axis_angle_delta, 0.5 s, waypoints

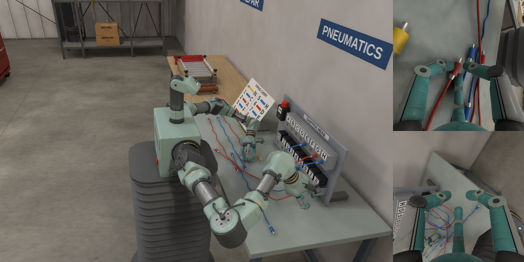R 450 -431 328, 61 0 -79, -79 0 -61, 32, tips 0 -24 146, 21 12 147, -20 12 147. L 494 224 18, -34 -69 -64, -29 -57 77, 19, tips 0 18 145, 16 -9 145, -14 -8 145. Base. Camera -152 -1137 1112, 20 83 -52, 98 -21 4

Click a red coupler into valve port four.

right position: 0.0 0.0 0.0; gripper: 3.1; thumb: 0.0 0.0 0.1; index: 0.0 0.0 0.0; middle: 0.0 0.0 0.0
left position: 0.0 0.0 -0.2; rotation: 0.29 0.54 0.79 0.1; gripper: 0.0; thumb: 0.0 -1.1 -0.5; index: -1.5 0.8 -0.8; middle: 1.5 0.8 -0.8
base: 0.0 0.0 0.0
